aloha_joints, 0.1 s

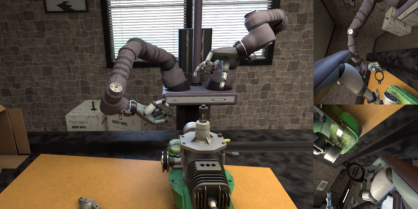R joints 20 56 4 58 39 99 66, 612 -184 989, -15 94 32, -21 28 -94, 1, tips 17 29 122, 17 53 123, 7 36 68, -9 36 59, -23 34 53. L joints 21 41 57 83 6 58 -113, 614 -35 1103, 33 -51 -80, 58 77 -25, 72, tips 15 19 139, 15 -103 141, 7 -35 80, -9 -32 70, -22 -32 63. Torso joints 522. Camera 1528 -203 1316, -95 -4 -32, -3 100 -3
[0.367, 0.722, 0.988, 1.445, 0.112, 1.018, -1.972, 0.63, 0.015, 0.019, 0.139, 0.015, -0.103, 0.141, 0.007, -0.035, 0.080, -0.009, -0.032, 0.070, -0.022, -0.032, 0.063, 0.341, 0.982, 0.063, 1.015, 0.672, 1.725, 1.144, 0.01, 0.017, 0.029, 0.122, 0.017, 0.053, 0.123, 0.007, 0.036, 0.068, -0.009, 0.036, 0.059, -0.023, 0.034, 0.053, 0.522]

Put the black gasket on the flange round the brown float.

[0.444, 0.906, 1.124, 1.283, 0.141, 1.203, -2.246, 0.64, 0.015, 0.019, 0.139, 0.015, -0.102, 0.141, 0.007, -0.035, 0.080, -0.009, -0.032, 0.070, -0.022, -0.031, 0.063, 0.409, 1.042, 0.160, 1.053, 0.844, 1.785, 1.177, 0.00, 0.016, 0.031, 0.120, 0.018, 0.050, 0.121, 0.007, 0.036, 0.068, -0.009, 0.035, 0.060, -0.023, 0.034, 0.054, 0.522]
